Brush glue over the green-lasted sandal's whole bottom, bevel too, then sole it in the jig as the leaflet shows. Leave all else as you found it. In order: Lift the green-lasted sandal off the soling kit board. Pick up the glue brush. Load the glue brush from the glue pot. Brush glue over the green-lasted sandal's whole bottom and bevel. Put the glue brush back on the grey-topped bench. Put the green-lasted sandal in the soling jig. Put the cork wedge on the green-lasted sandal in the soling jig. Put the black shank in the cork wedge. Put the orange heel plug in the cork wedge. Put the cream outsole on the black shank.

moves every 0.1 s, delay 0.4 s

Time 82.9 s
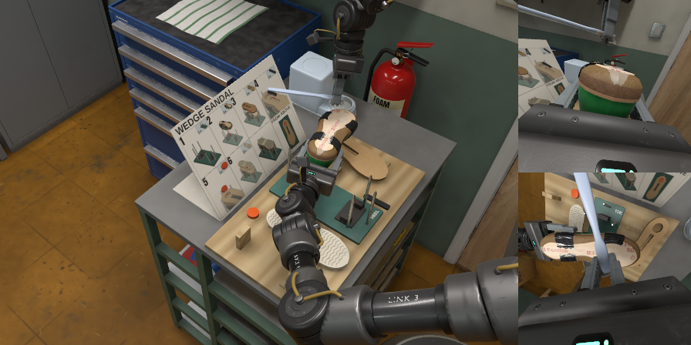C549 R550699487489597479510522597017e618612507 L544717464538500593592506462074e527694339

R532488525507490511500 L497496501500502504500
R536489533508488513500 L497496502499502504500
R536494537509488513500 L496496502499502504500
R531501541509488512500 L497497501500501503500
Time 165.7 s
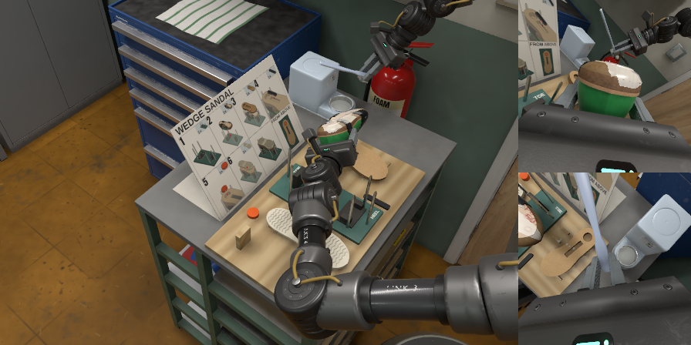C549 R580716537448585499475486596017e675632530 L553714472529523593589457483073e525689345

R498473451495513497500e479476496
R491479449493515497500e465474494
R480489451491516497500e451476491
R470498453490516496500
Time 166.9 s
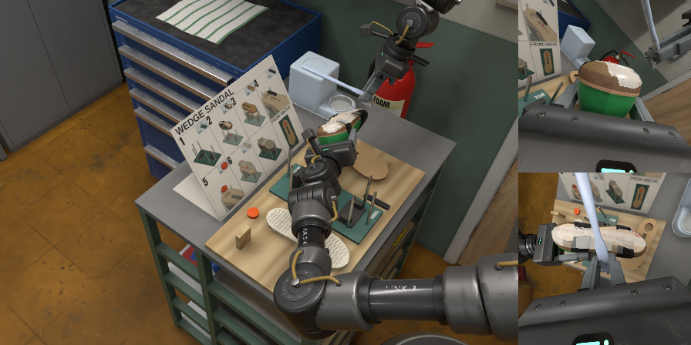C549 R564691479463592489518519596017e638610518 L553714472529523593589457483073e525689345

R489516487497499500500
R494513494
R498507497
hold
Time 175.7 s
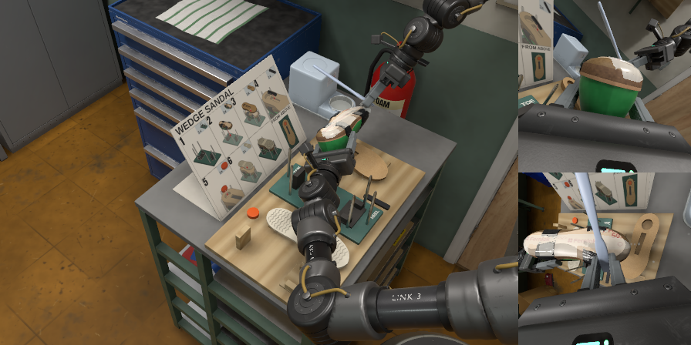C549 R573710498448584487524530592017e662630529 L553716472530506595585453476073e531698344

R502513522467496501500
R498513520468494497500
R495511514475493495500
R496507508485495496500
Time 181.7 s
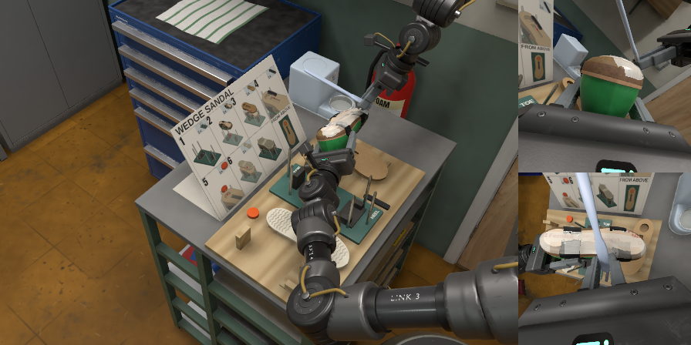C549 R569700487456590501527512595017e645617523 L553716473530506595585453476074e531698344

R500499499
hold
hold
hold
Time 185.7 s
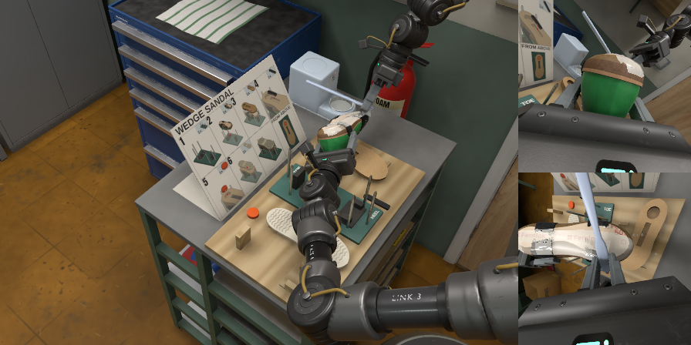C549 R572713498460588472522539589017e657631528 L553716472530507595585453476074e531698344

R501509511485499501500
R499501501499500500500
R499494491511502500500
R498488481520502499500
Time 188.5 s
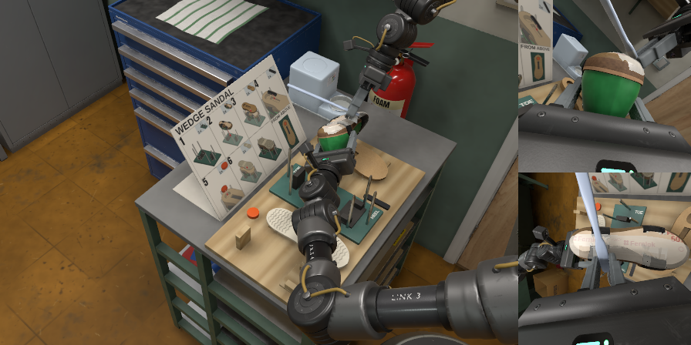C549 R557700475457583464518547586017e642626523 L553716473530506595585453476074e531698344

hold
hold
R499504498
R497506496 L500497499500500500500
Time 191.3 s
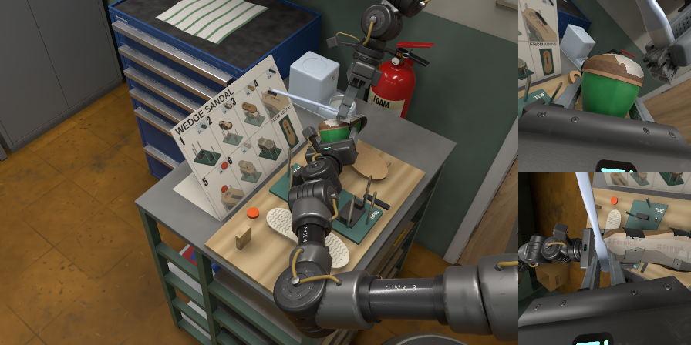C549 R552691466463585462514546588017e635620520 L553713472530522593588457482073e526691345

R529510537515505499500e523495506
R533507536517504498500e520490503
R530502529512504499500
R524501520506503501500
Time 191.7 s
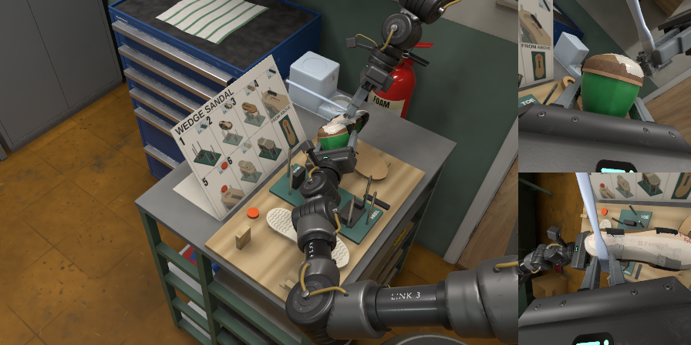C549 R558697474453584472519541589017e642623523 L553716473531508595585453476073e531698344

R514501510
R505500504
R500499500500500500500
hold
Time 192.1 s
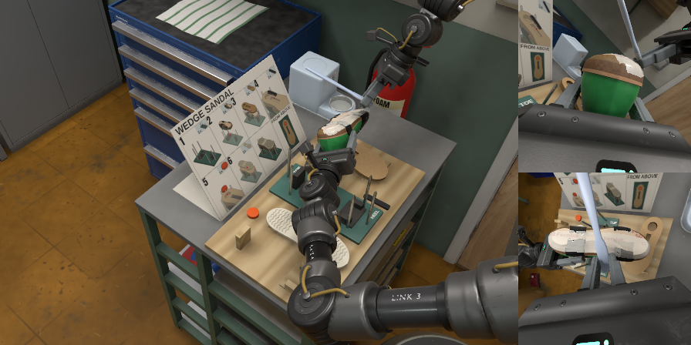C549 R571700489452587493525522594017e656621526 L553716473530506595585453476073e531698344

hold
hold
hold
hold
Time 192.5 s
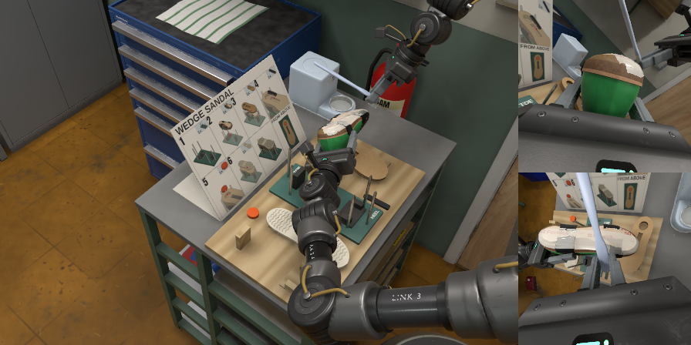C549 R573700491451587494526521594017e657621527 L553716473530506595585453476073e531698344

hold
hold
R502508503496499501500
R503516508490497502500
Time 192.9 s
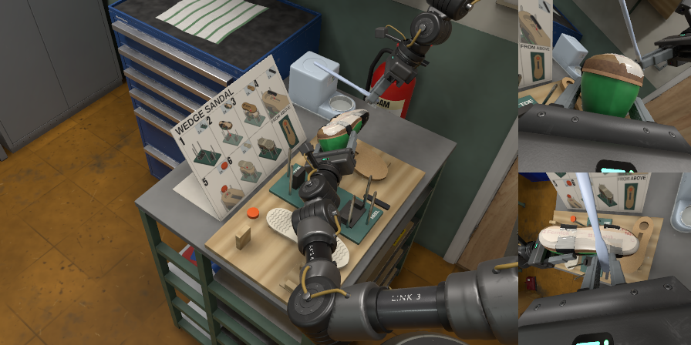C549 R573700491451587494526521594017e657621527 L553716473530506595585453476073e531698344

R504524513482495505500
R503527517477495507500
R503522515479496507500
R501513509485497505500
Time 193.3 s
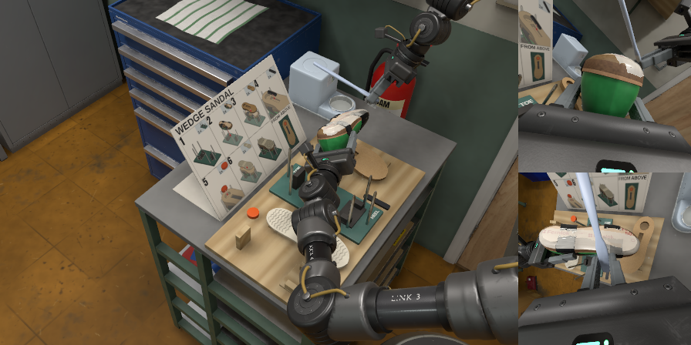C549 R574702492451587490524525594017e661626528 L553716472530506595585453476073e531698344

R498508501492499503500
R495506495499500500500
R491501486507500497500
R488495480513499494500e469481498
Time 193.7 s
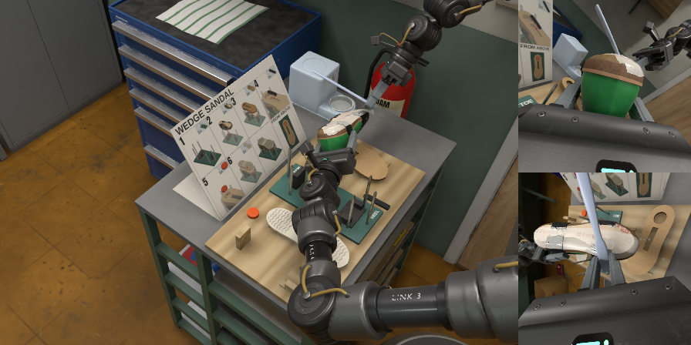C549 R575712498446575463515552584017e671638530 L553716473530507595585453476073e531698344

R488493479512499494500
R490495483508499496500
R496499492
R503502503498500501500
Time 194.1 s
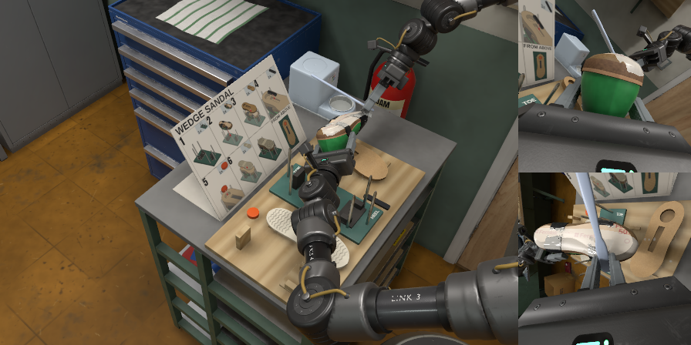C549 R572713496448577464516550585017e665636530 L553716472530508595586453478074e531698344

R509506512493501504500
R512509517490502506500
R511509516490502505500
R506506511492501503500
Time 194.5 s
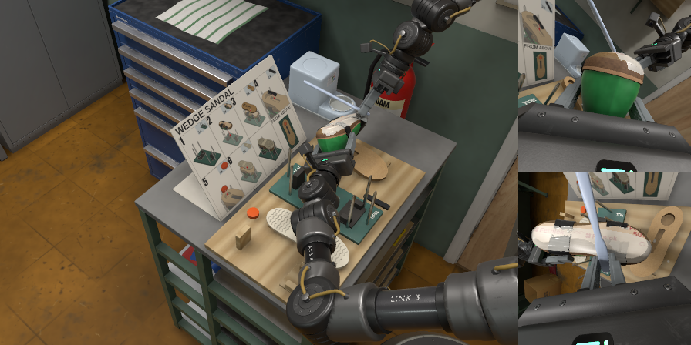C549 R569711490452583471517541590017e660633529 L552716472530508595585453477074e531698344

R500501501498500501500
R497497493505500498500
R492493485510500496500
R490492482511499494500
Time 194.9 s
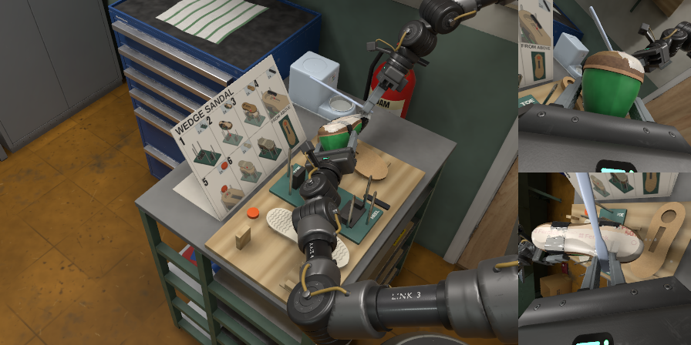C549 R573714497446574461515554583017e669639530 L553716473530507595585453477074e531698344

R490493484508499495500
R493496490504499497500
R499499498501500500500
R505502505498501502500
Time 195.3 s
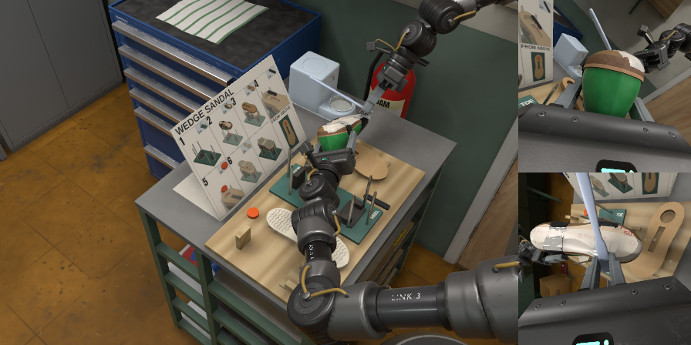C549 R571713493448579467517547587017e663635529 L553716473530507595585453476074e531698344

R510506512493501504500
R512507516490501506500
R511505516489501506500
R510502514489501505500e521508501 Le501502501
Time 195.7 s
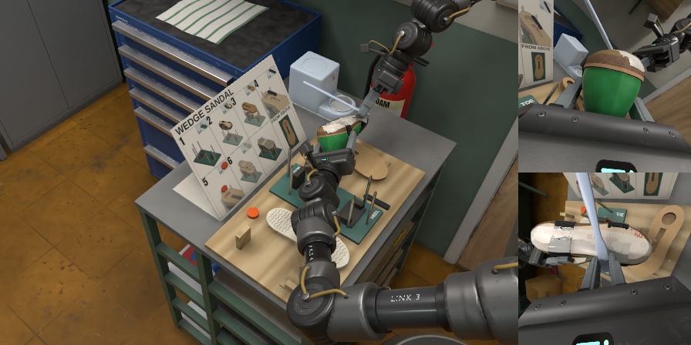C549 R569712491451582471518542589017e660634529 L553716473530506595585453476074e531698344

R507498510491500503500
R505495506
R503492500504501500500
R501489493512503498500
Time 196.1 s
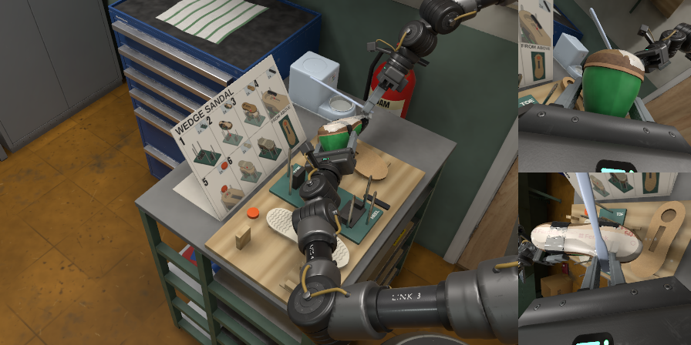C549 R573714496446575462516554583017e669639530 L553716473530507595585453476074e531698344

R499482486520504495500
R498476482524505493500
R497476484521505495500
R497480488515504497500
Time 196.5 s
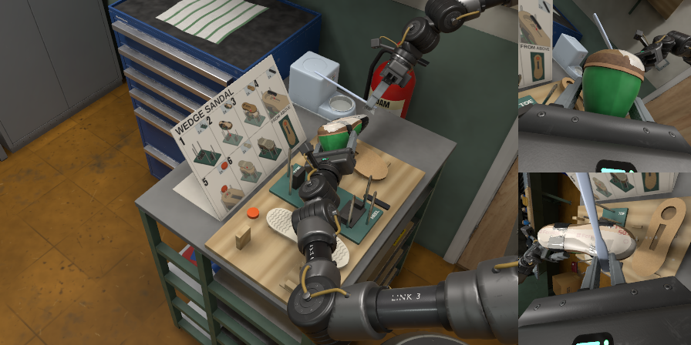C549 R575712499444572460516557581017e673638530 L553716473530506595585453476074e531698344

R498489494508502498500
R500496499
hold
hold
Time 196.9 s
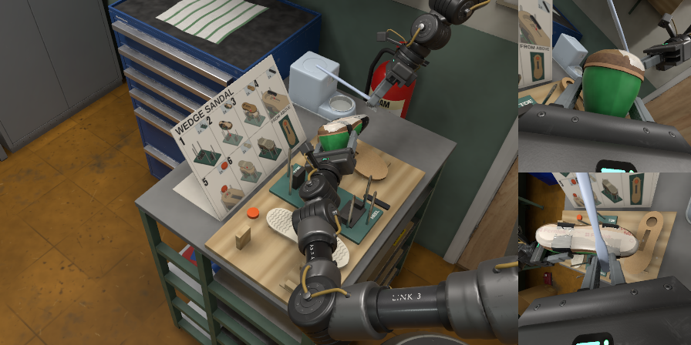C549 R574703492447584487525529592017e663627528 L553716472530506595585453476074e531698344

hold
hold
hold
hold
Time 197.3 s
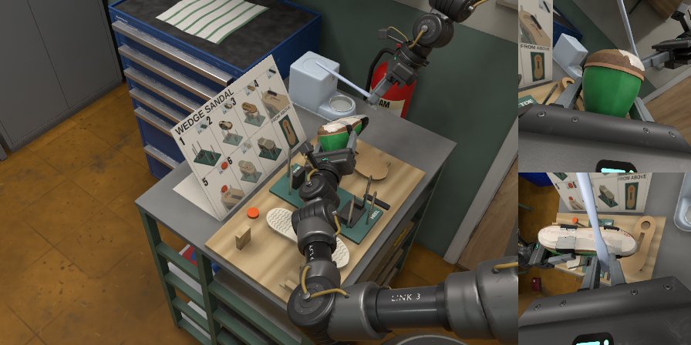C549 R574701492448585492526525593017e661625528 L553716473530506595585453476074e531698344

hold
R507497507502497501500
R514494516504493501500 L500498499502500501500
R521493528507489501500
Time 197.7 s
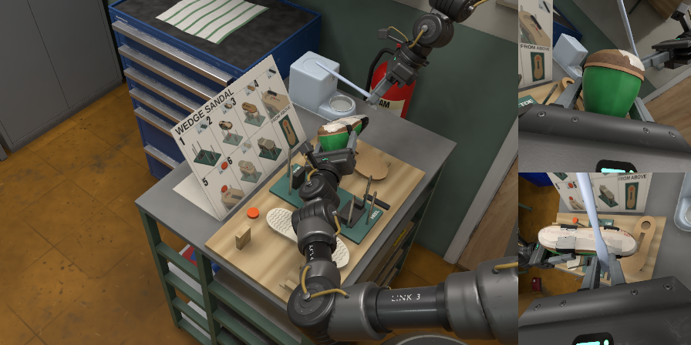C549 R574701492448585492526525593017e661625528 L553716473530506595585453476074e531698344

R526494539510486502500e540503500
R524500547511484502500e542506500 L500498500501501500500
R519507551511484502500e532510499 L500498500502501501500
R510516551511485502500e519513500 L499498500
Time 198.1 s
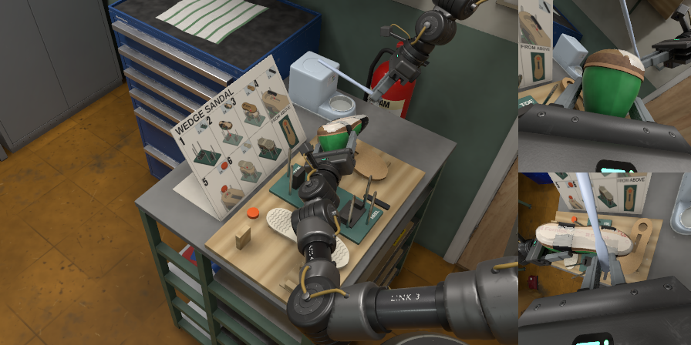C549 R578700496448585491519521596017e670626529 L553716473530506595585454476074e531698344

R502524551511485502500e506512501 L499499499502500501500
R494530547509487501500e490509502 L498499499502501501500
R489533543508489501500 L499499499502501502500
R485535541508491502500 L499498499
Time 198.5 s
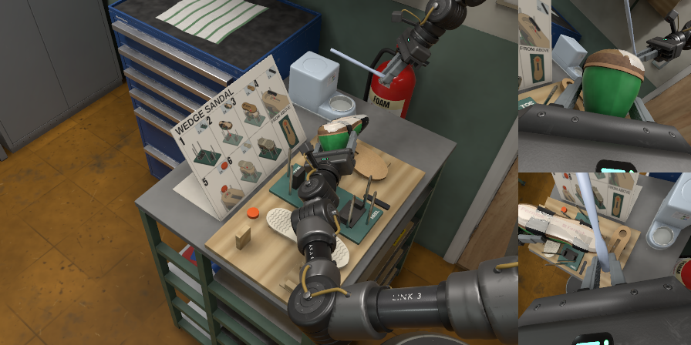C549 R586700514447585492499508600017e682628529 L553715473531506595586455474074e531698344

R483536539507492502500 L499497499502500501500
R483537537506492501500 L499498499503501501500
R482538537506492501500 L499498499503501502500
R482538535506493501500
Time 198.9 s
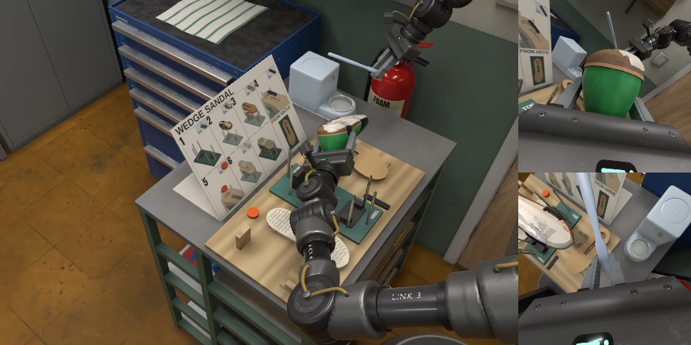C549 R584714537447585493477494597017e677635530 L553716473532505595587458473074e531698344

R484538531505494502500 L499498500502500501500
R488539523504496501500 L500498499502501501500
R492542517503497501500 L500498499502501502500
R495541509 L498497498504502505500
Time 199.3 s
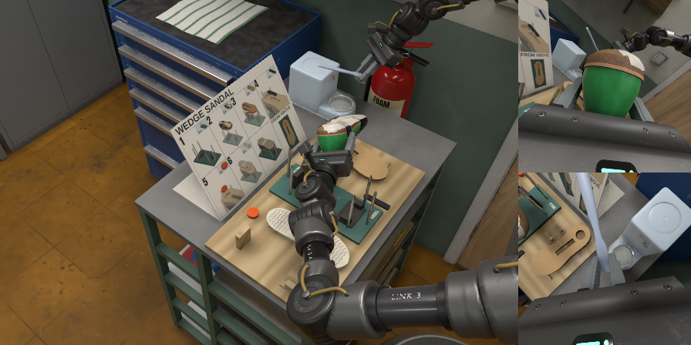C549 R576730553446584493466486593017e661643529 L552715472533504594587461471074e531697344

R497539504 L496496498507503508500
R497535501 L494496498509504511500
R498533499 L493496497510505513500
R499525499 L493496497510505514500
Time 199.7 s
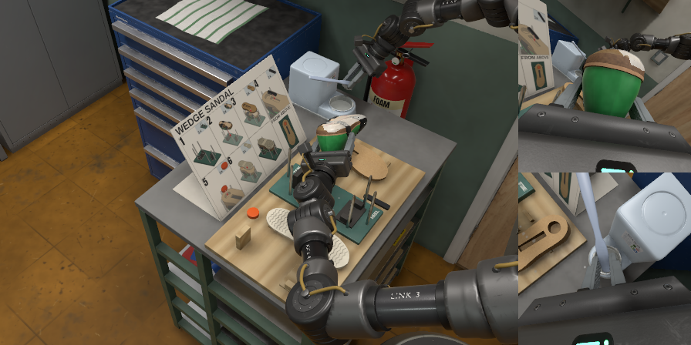C549 R572748563446584494460481590017e648658525 L552715472534503594588464470074e530697344

R500517499 L493496497510505514500
R501509499 L493496497511505514500
L493496497511505514500
L493496497511505515500
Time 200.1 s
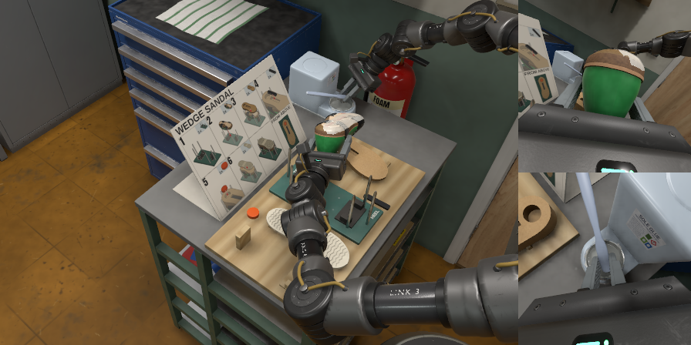C549 R571762564446584494460481590017e641671519 L549714471540499592590484460074e529694346

L493497497510505514500
L493497497510505514500
L493497498511505514500
R500497500 L493496498511505514500
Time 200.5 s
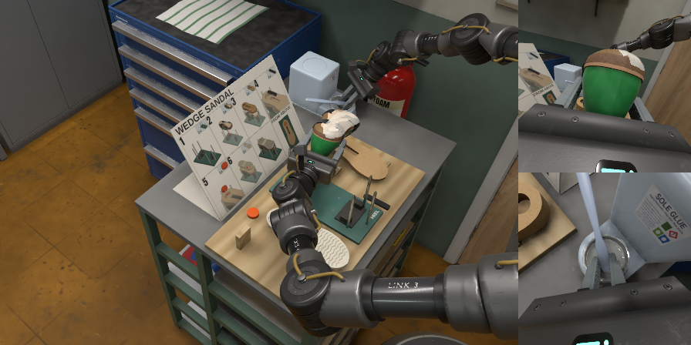C549 R571766564446584494461481590017e640674518 L546713470548495588588510453074e527690349

R500495500 L493497497510505514500
R500492499 L493497497510506515500
R501491499 L493497497510506514500
R501490500 L492497497511505514500
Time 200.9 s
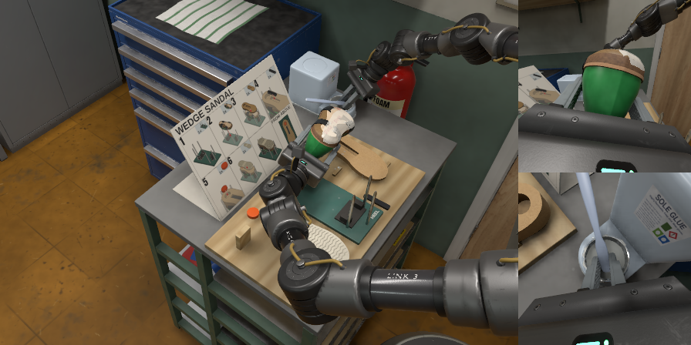C549 R571766564446584494461481590017e640673518 L542713469556494583579535450074e526687353

R501492499 L493497497511505514500
R500493499 L493497497511505514500
R500493500 L493497497510505513500
R500494500 L494498498508504511500
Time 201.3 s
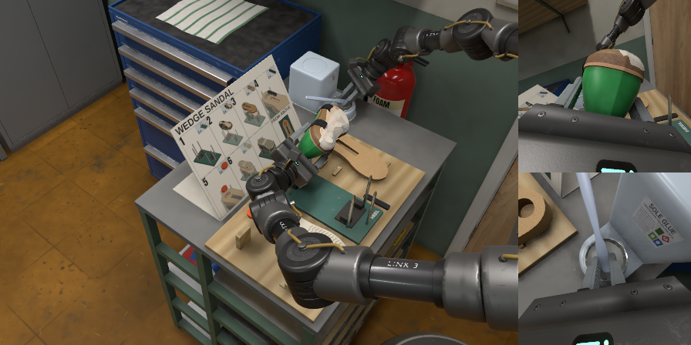C549 R571763564445584494461480590017e642670520 L539712468564496577564558450074e526683359

R501496499 L495498498507503509500
hold
hold
R500499500
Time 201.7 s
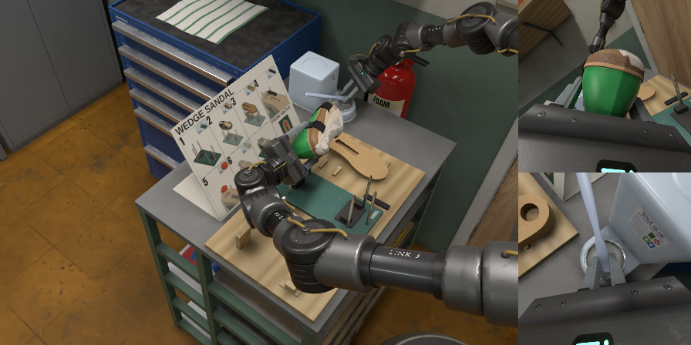C549 R571760564445584494461480590017e643667521 L536712467570499571546576455074e527680364

hold
hold
hold
hold
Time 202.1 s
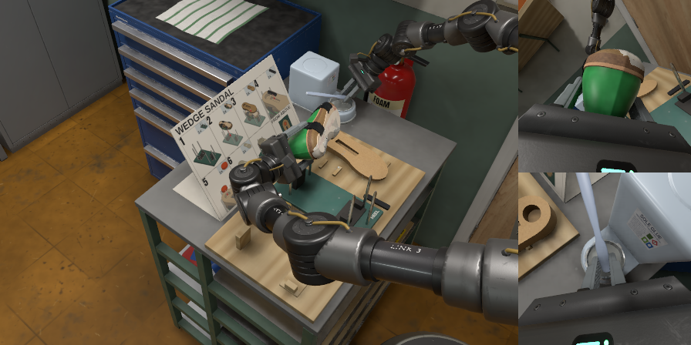C549 R571759564445584494461481590017e643667521 L535711467572501570541581457074e528679365

R501489499
R501476498
R502461496
R502452490
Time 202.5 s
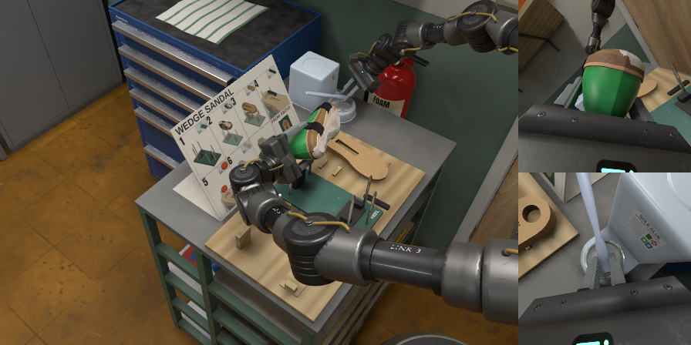C549 R571759564446584494461481590017e643667521 L535711467572501570541581457074e528679365

R505449481499499499500
R507451471497499499500
R509455464496499499500
R510458460496499499500
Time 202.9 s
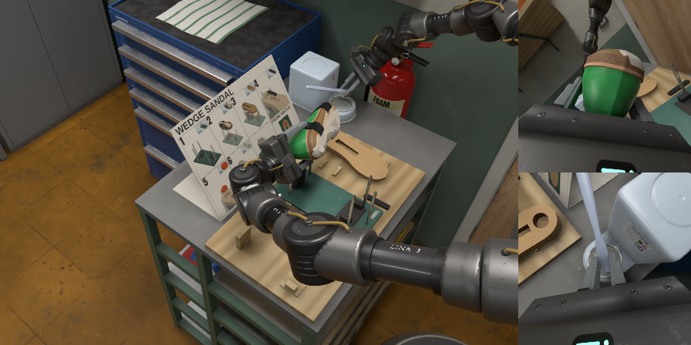C549 R572748563445584495461480590017e651654526 L535712467572501570541581457074e528680365

R510459459496498499500e528473502
R510459458495498499500e524474500
R510459458495499499500
R509459457495499498500
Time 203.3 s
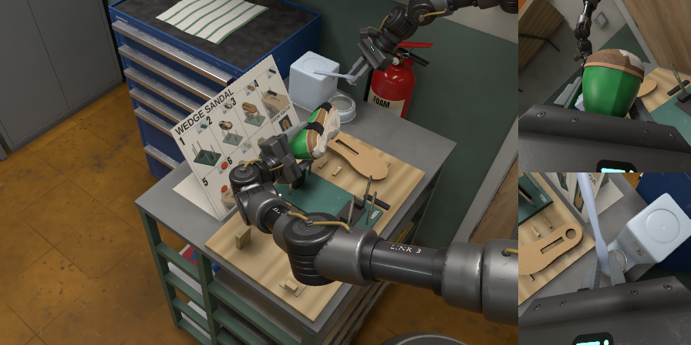C549 R575728550446584492460483590017e664639530 L535711467572501570541581457074e528680365

R506460457495500498500
R502461456495501497500
R496464454494503496500
R489466454493505495500
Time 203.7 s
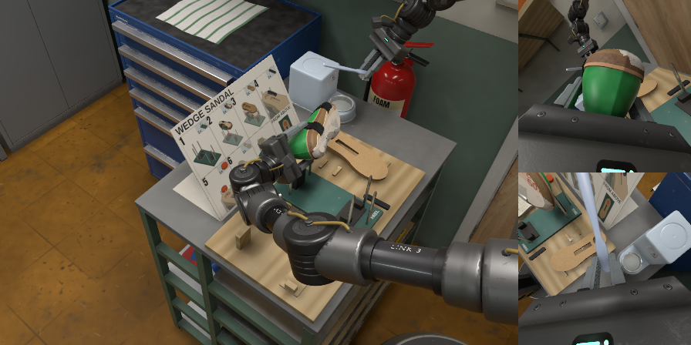C549 R579711533447584486459489590017e674630529 L535711467572501570541581457074e528680365

R480472455493508493500e469476495
R471478457493511492500e457475493
R463488462492513491500e447481490
R456495466492515490500e439486486
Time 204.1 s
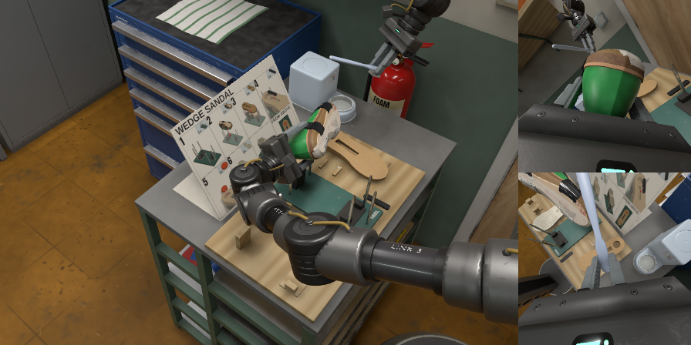C549 R579695515450585482461497592017e674623528 L535711467572501570541581457074e528680365

R453501470493516490500e436490481
R453503473493516490500
R459504477494515492500
R466506481496512494500
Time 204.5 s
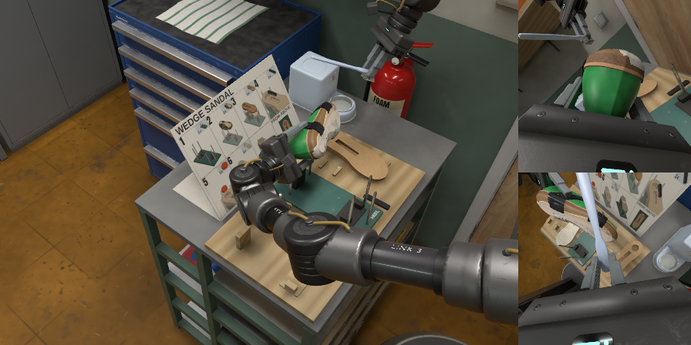C549 R566688498458589480478512597017e652614524 L535711466572501570541581457074e528680365

R475513485497508496500
R482519489498504498500
R489519493499502499500
R493516496500501500500
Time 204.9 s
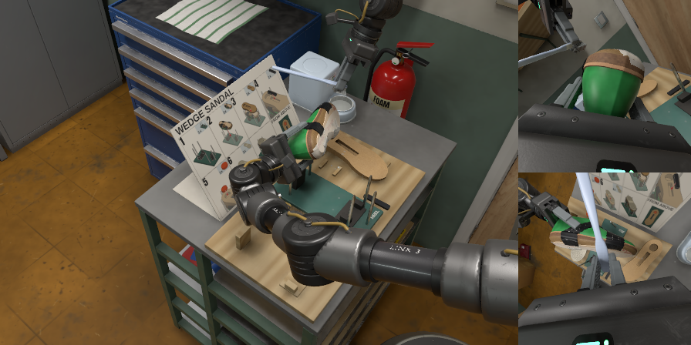C549 R547689487466592480502522597017e629613514 L535712466572501570541581457074e527680365

R497512497
R498508497
R497505490
R495502482
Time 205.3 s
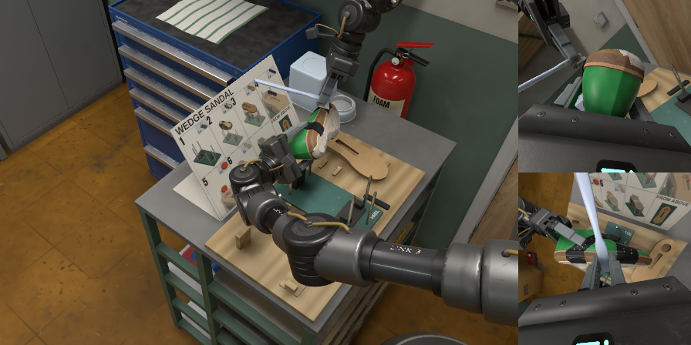C549 R540697483469593479509525596017e621618511 L535711467572501570541581457074e527680365

R494499472
R494497468
R492495466500500500500
R491495469501501500500e482492483
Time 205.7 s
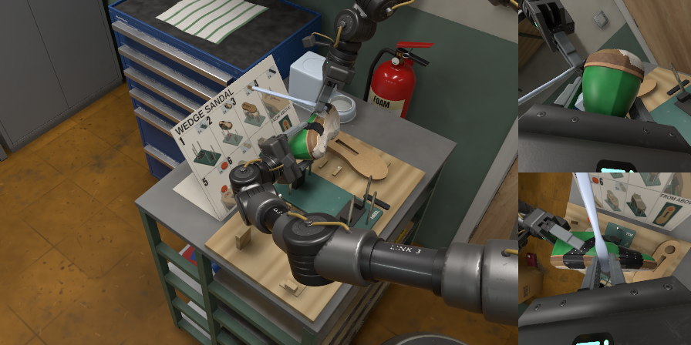C549 R539700480468593480509524597017e618620510 L535712466571502570541580456074e527679364

R492494476499502501500 L503494502499500500500
R496495485496501501500 L502493501496500501500
R500501497499500500500 L501495502499500500500
R503507507502499499500 L502497502505500498500
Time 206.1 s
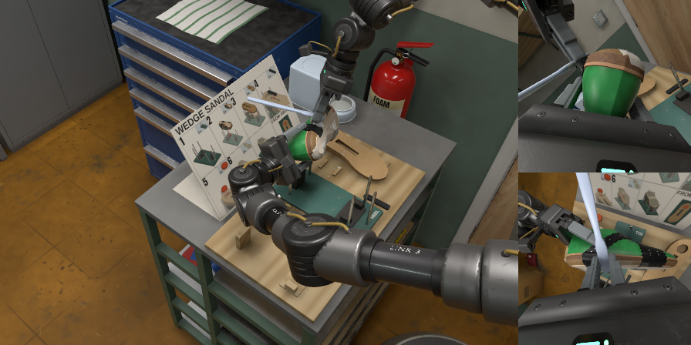C549 R536698468469593480510524597017e612617504 L534712466572502570540581457074e527680365

R508512518502498500500 L502498501
R510512527 L501497500503500498500
R510511533500499500500
R508509533
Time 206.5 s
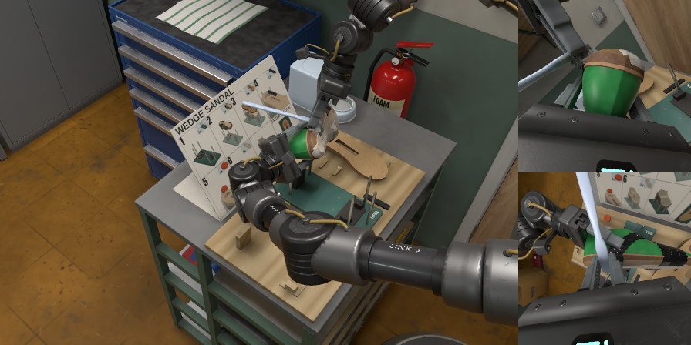C549 R534696463468593480511525596017e611617503 L535712466572504570539580455074e527679365

R507507528500500500500
R505505519
R502502504
R498499489
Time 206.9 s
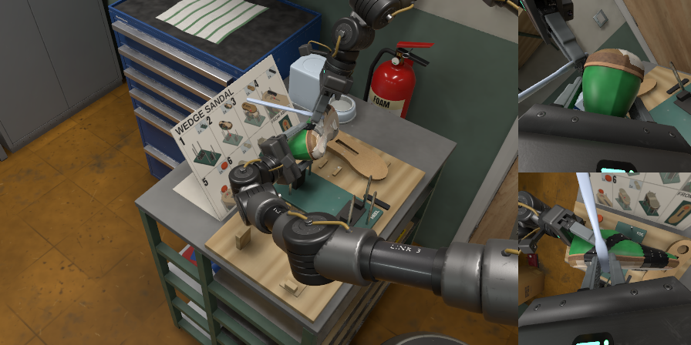C549 R537699475468593479509525597017e617619509 L535712467571502570540581457074e528679365

R496496475
R494494468
R493494466501500500500
R491494467500501500500
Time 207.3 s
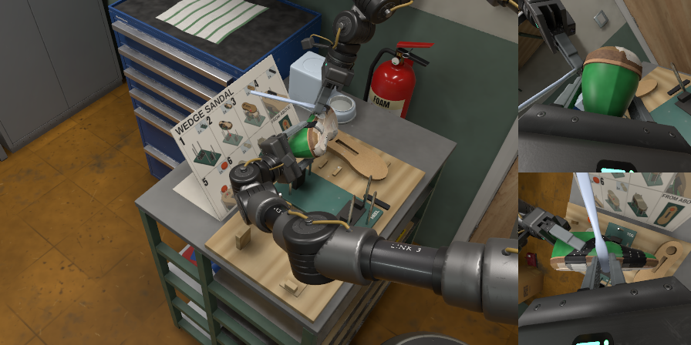C549 R538701480468593479509525597017e618620510 L535712467572501570541581457074e528679365

R492493475498501501500 L502495501498500500500
R495494484496501501500 L502494502495500501500
R500500496499500500500 L502495502499500500500
R504507506502499499500 L503498502505500498500
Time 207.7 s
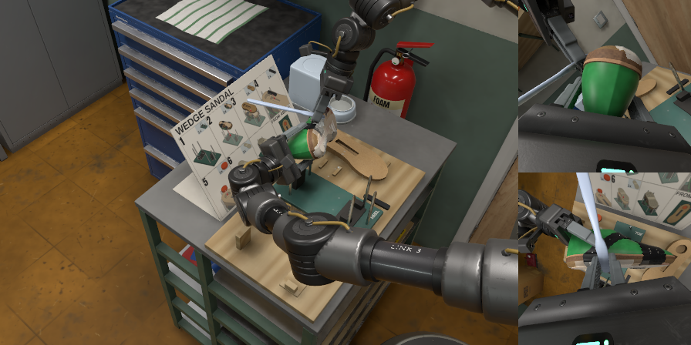C549 R536698468468593481509523597017e612618505 L534712466572501570540581457074e528680365

R508511518502498499500e506503506
R510512527500498500500e514504513
R509510532
R508509534
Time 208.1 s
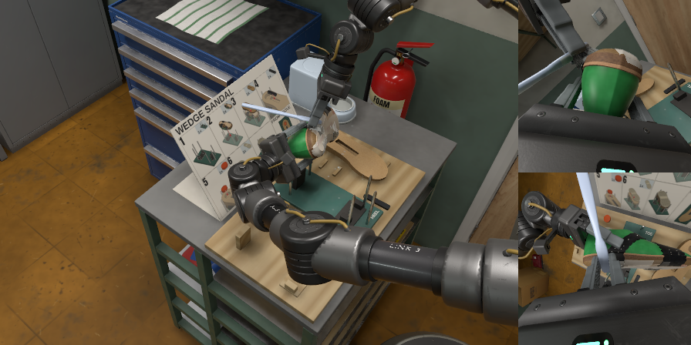C549 R534696463468592479510525596017e611618504 L535712466572504570540580455074e527679365

R506507529
R504504519
R501500503
R498497488
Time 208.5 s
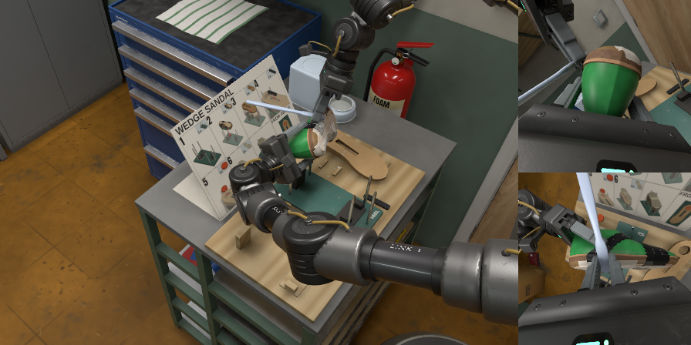C549 R537699474468592478508525596017e617620509 L535712467572502570540581457074e528679365

R496495475
R495494469
R493493466501500500500
R491492467500501500500
